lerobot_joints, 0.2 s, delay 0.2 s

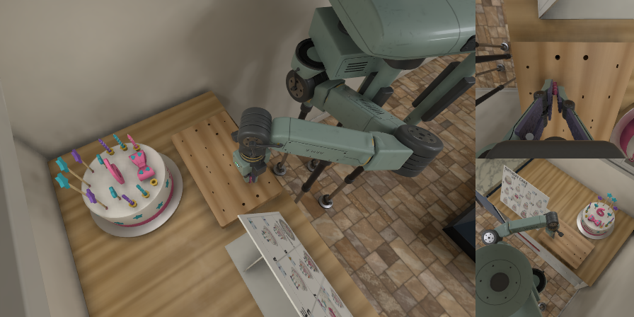R joints -114 103 71 128 68 97 50, 464 256 927, 0 0 -100, 93 38 0, 7. Torso joints 610. Base. Camera 553 539 1591, -9 -46 -88, -99 16 1
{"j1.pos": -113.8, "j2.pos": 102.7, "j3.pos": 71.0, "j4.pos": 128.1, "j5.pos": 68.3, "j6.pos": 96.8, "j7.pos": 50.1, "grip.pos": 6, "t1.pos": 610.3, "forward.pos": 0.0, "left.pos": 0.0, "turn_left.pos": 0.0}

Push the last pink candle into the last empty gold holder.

{"j1.pos": -113.8, "j2.pos": 102.9, "j3.pos": 70.6, "j4.pos": 127.8, "j5.pos": 67.9, "j6.pos": 97.1, "j7.pos": 50.1, "grip.pos": 0, "t1.pos": 610.4, "forward.pos": 0.1, "left.pos": 0.0, "turn_left.pos": 0.0}
